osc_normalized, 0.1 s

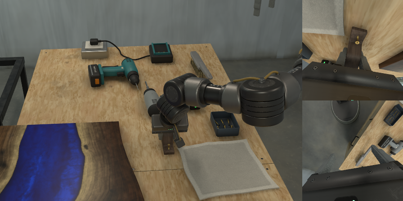R 384 47 341, 0 0 -100, 0 100 0, 110. L 426 568 31, 35 -36 -87, 71 71 0, 33. Camera -240 1454 851, 54 -66 -52, -77 -64 0

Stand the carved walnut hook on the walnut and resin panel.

[0.000, 0.000, 0.000, 0.000, 0.000, 0.000, -1.00, 0.000, 0.001, 0.019, 0.000, 0.000, 0.000, 0.99]
